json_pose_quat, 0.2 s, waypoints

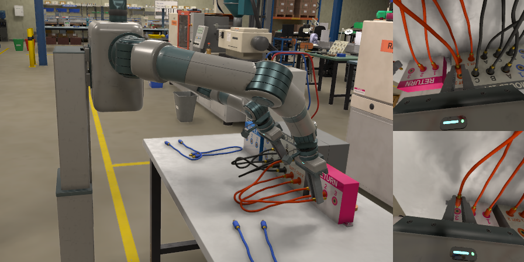R 685 -381 946, 33 0 -95, 0 100 0, 17. L 684 -147 1001, 56 1 -83, -1 100 0, 17. Base. Camera -98 -1466 1544, 29 92 -28, 96 -29 3
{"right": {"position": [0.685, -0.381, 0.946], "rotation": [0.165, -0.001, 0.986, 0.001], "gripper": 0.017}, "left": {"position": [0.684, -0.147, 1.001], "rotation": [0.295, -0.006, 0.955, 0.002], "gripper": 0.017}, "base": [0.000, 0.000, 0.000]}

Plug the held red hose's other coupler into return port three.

{"right": {"position": [0.700, -0.378, 0.929], "rotation": [0.168, 0.000, 0.986, 0.002], "gripper": 0.000}, "left": {"position": [0.696, -0.147, 0.988], "rotation": [0.295, -0.003, 0.956, 0.001], "gripper": 0.000}, "base": [0.000, 0.000, 0.001]}
